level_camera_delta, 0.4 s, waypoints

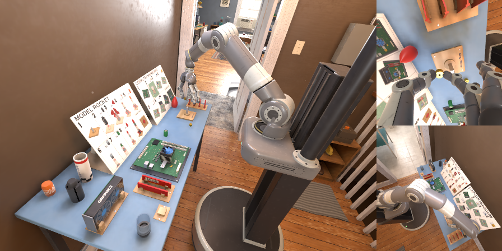R 37 546 1185, -5 99 -14, 83 -3 -56, 14, tips 0 -19 175, 30 95 176, 0 18 177, -30 96 176. Base. Camera 672, 6 55 83, 99 -11 0

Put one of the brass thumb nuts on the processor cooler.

R486493388499477499486t500510496i500499500m500484494r500499501 B500500500
